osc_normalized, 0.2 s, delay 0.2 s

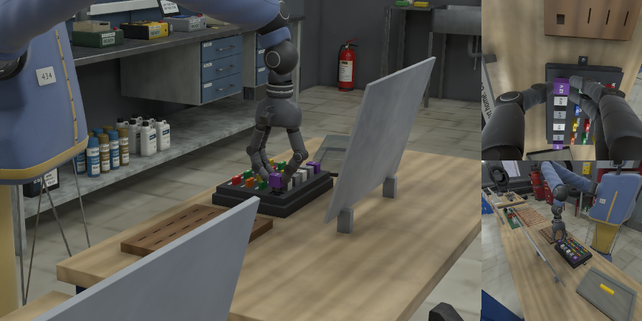R 770 -128 95, -2 1 -100, -96 26 2, 25, tips 0 -25 177, 15 23 178, -15 23 178. Base. Camera 1140 -1853 624, -25 93 -27, 97 26 1

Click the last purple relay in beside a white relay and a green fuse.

[-0.004, 0.004, -0.016, 0.001, -0.033, 0.021, 0.86, 0.000, 0.000, 0.000, 0.000, 0.000, 0.000, 0.000, 0.000, 0.000, 0.000, 0.000, 0.000]
